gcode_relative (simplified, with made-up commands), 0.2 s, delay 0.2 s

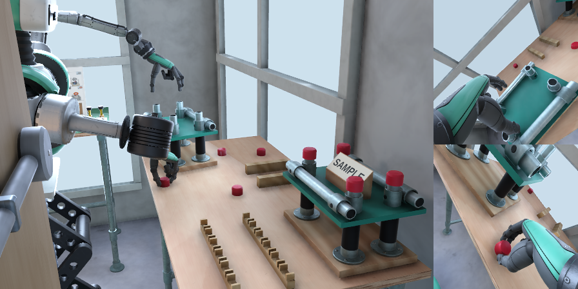R 390 90 18, 0 0 -100, 88 47 0, 27, tips 15 24 124, 24 66 126, 6 66 125, -10 40 61, -21 40 55. L 463 349 282, 0 1 -100, -99 16 0, 87, tips 15 4 124, 24 -98 125, 6 -98 125, -10 -41 66, -21 -39 59. Base. Camera 195 -1189 566, 27 91 -32, 95 -30 -3

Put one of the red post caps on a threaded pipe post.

T1 G91 G1 X0.3 Y1.1 Z18.6 A0.0 B0.0 C0.0 S11.6
T2 G91 G1 X0.0 Y0.0 Z0.0 A0.0 B0.0 C0.0 S88.0
